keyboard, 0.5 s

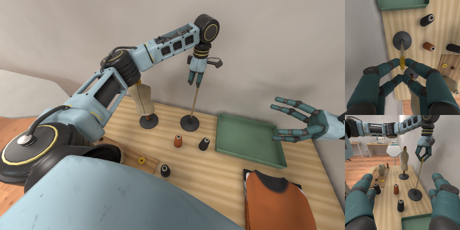R 339 306 206, -89 22 40, 41 -3 91, 112, tips 19 -66 131, 19 66 131, -19 66 131, -19 -66 131. L 109 365 452, 0 100 0, -35 -1 -94, 6, tips 19 11 130, 19 -11 131, -19 -5 130, -19 5 130. Base. Head 29 54. Camera 730, 0 81 58, 100 0 0

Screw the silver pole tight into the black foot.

L> d16 w8 e58 x6
